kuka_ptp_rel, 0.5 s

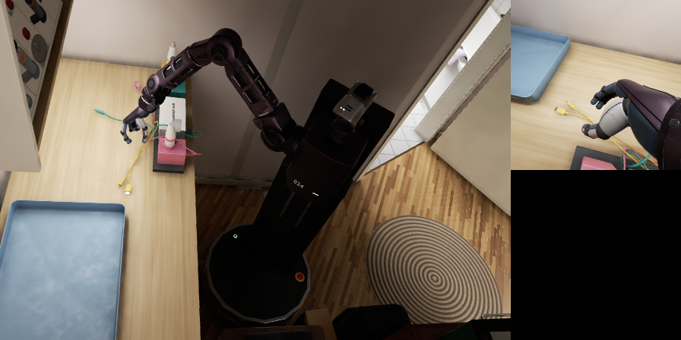R joints 1 133 -74 102 -140 -23 -39, 252 -563 145, 30 45 -84, 41 -86 -31, 36, tips 12 15 104, 20 64 105, 5 64 105, -9 34 55, -18 32 50. Torso joints 668. Base. Camera 1033 5 1290, -63 -13 -77, -47 85 24

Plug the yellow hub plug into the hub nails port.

PTP_REL {A1 -5.46, A2 -10.62, A3 24.85, A4 11.56, A5 -2.26, A6 46.60, A7 -11.48}
GRIP(36.3)
